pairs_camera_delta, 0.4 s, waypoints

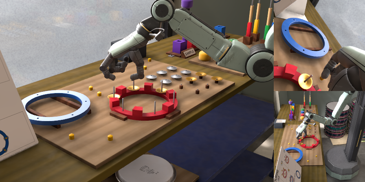R -45 -35 1236, -1 92 40, -100 -2 1, 28, tips 22 24 128, 22 90 130, 8 53 87, -13 49 78. Camera 1320, 1 -92 -40

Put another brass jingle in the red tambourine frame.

position x=+137 y=-16 z=+86 rotation rx=-0.2 ry=+2.0 rz=+0.7 thumb thumb_x=+0 thumb_y=+0 thumb_z=+0 index index_x=+0 index_y=-1 index_z=+0 middle middle_x=+0 middle_y=+0 middle_z=+2 ring ring_x=+0 ring_y=+0 ring_z=+2
